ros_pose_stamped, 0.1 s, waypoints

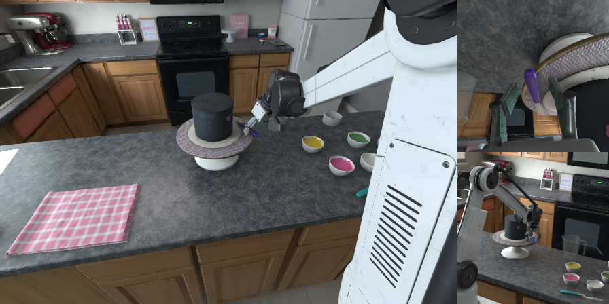R 725 -27 149, 39 19 -90, -44 90 0, 55. Base. Camera 64 186 614, 75 -13 -65, -17 -99 0
pose: {position: {x: 0.7255, y: -0.0275, z: 0.1491}, orientation: {x: -0.218, y: 0.949, z: 0.052, w: 0.219}}
gripper: {position: 0.0548}
base: {forward: 0.0000, left: 0.0000, turn_left: 0.000}

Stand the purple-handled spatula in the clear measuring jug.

pose: {position: {x: 0.7256, y: -0.0273, z: 0.1468}, orientation: {x: -0.217, y: 0.950, z: 0.047, w: 0.218}}
gripper: {position: 0.0148}
base: {forward: 0.0001, left: 0.0001, turn_left: 0.000}
